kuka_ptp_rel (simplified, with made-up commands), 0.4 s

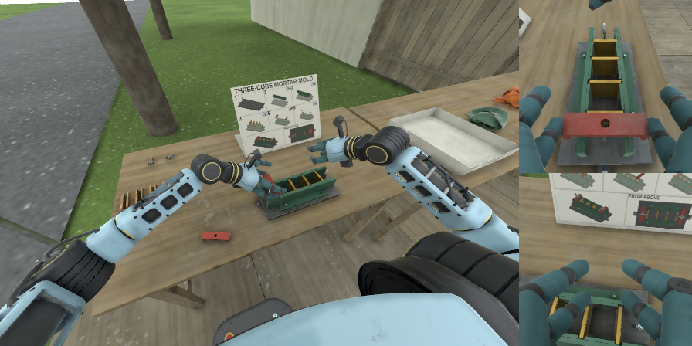R joints -30 58 36 133 58 -60 105, 471 -371 176, 76 11 -64, 14 -99 0, 30, tips 19 -23 131, 19 23 132, -19 23 131, -19 -23 131. L joints 58 10 -70 86 83 -49 58, 445 -196 125, -1 -83 -56, -100 1 0, 103, tips 19 60 131, 19 -60 131, -19 -51 133, -19 50 133. Torso joints 704. Base. Camera 125 -29 563, 62 -24 -75, -36 -93 0

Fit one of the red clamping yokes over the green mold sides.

R: GRIP(29.9)
L: PTP_REL {A1 -2.49, A2 1.04, A3 0.59, A4 0.41, A5 0.80, A6 2.46, A7 -3.05}
L: GRIP(103.3)
